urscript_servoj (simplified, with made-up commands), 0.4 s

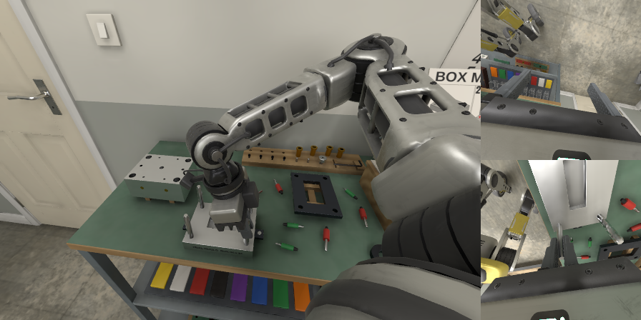R joints 111 51 -118 130 -78 88 31, 285 -221 86, -21 -20 -96, 68 -73 0, 11. L joints 136 65 -116 123 115 -94 9, 335 260 223, 0 0 -100, 72 69 0, 110. Torso joints 392. Base. Head -40 36. Camera 107 -55 441, 62 -51 -59, -64 -77 0
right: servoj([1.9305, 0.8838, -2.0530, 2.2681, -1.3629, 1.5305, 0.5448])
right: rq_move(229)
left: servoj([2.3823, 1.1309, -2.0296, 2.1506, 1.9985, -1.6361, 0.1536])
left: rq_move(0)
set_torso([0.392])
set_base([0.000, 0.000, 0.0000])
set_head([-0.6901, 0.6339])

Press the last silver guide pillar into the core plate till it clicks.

right: servoj([1.8946, 0.8777, -2.0716, 2.2633, -1.4071, 1.5028, 0.5511])
right: rq_move(255)
left: servoj([2.3816, 1.1279, -2.0292, 2.1478, 1.9995, -1.6361, 0.1533])
